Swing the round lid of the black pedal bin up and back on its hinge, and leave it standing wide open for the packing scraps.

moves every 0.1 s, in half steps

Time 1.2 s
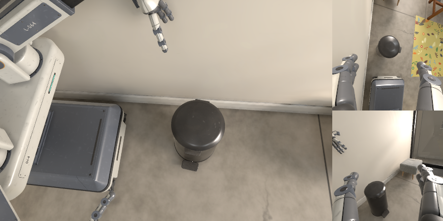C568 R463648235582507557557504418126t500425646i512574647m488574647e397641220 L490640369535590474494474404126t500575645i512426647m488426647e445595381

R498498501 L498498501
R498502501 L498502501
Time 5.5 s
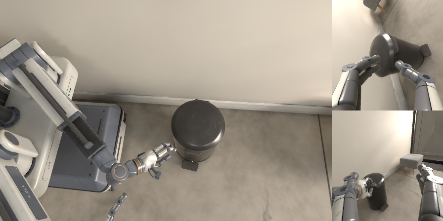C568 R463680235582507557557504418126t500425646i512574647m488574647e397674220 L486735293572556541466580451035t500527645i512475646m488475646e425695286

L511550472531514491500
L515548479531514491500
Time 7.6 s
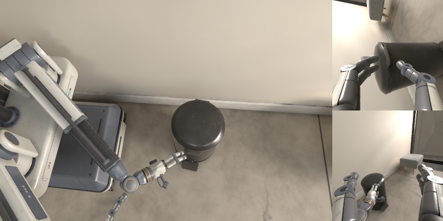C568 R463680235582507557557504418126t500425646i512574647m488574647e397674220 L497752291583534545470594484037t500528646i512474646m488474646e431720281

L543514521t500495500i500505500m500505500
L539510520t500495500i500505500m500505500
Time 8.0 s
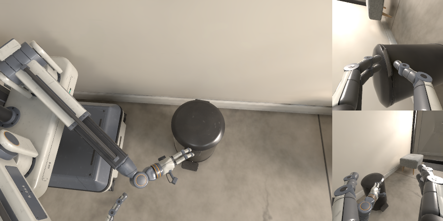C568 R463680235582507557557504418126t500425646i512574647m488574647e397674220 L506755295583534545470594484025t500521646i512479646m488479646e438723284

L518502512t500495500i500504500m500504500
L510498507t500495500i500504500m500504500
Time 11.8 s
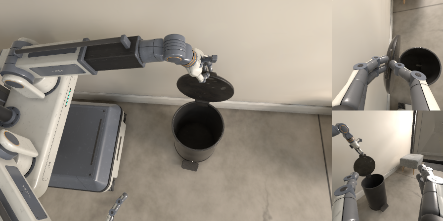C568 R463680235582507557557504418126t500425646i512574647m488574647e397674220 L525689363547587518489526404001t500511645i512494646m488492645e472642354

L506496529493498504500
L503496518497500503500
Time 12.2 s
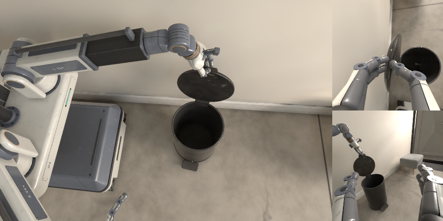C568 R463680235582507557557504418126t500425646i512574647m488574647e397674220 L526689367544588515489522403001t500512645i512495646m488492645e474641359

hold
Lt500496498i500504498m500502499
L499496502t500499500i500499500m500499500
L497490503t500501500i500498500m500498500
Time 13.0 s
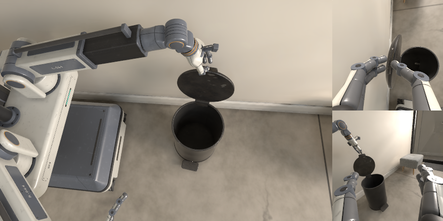C568 R463680235582507557557504418126t500425646i512574647m488574647e397674220 L524683367545588515489522403012t500517645i512489646m488488645e472636358

L458436491t500522500i500475500m500476501
L447442488t500519500i500478500m500478501
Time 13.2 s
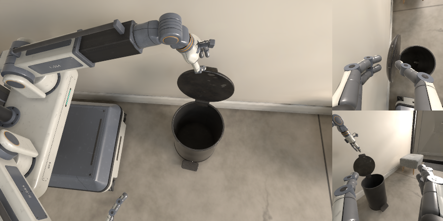C568 R463680235582507557557504418126t500425646i512574647m488574647e397674220 L520676366545588515489522403037t500529646i512475647m488475647e468630358

L440452486
L445466489m500493500
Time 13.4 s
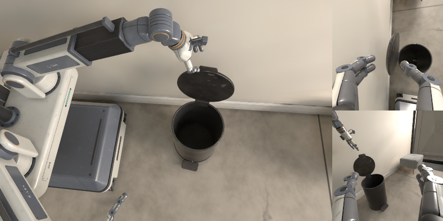C568 R463680235582507557557504418126t500425646i512574647m488574647e397674220 L513671364545588515489522403059t500539646i512463647m488463647e462626356

L454478490i500497500
L465488493
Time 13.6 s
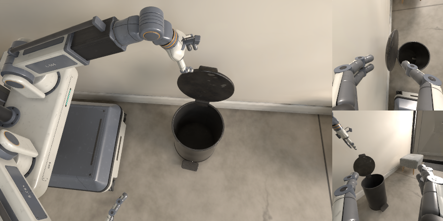C568 R463680235582507557557504418126t500425646i512574647m488574647e397674220 L508669363545588515489522403062t500540646i512461646m488461647e458625356

L476492496
L489496499
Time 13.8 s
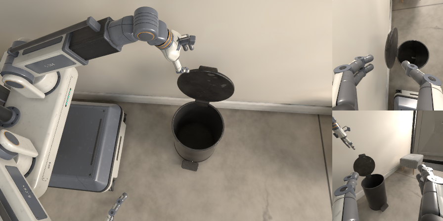C568 R463680235582507557557504418126t500425646i512574647m488574647e397674220 L505668363545588515489522403063t500541646i512461646m488461647e455624355

hold
hold
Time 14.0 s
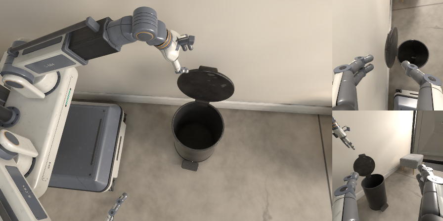C568 R463680235582507557557504418126t500425646i512574647m488574647e397674220 L505668363545588515489522403063t500541646i512461646m488461647e455624355

hold
hold
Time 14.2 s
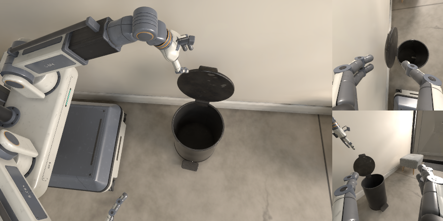C568 R463680235582507557557504418126t500425646i512574647m488574647e397674220 L505668363544588515489522403063t500541646i512461646m488461647e455624355

hold
hold
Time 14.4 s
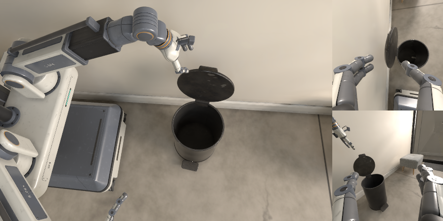C568 R463680235582507557557504418126t500425646i512574647m488574647e397674220 L505668363544588515489522403063t500541646i512461646m488461647e455624355

hold
hold
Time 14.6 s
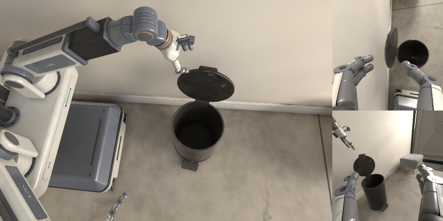C568 R463680235582507557557504418126t500425646i512574647m488574647e397674220 L505668363544588515489522403063t500541646i512461646m488461647e455624355

done
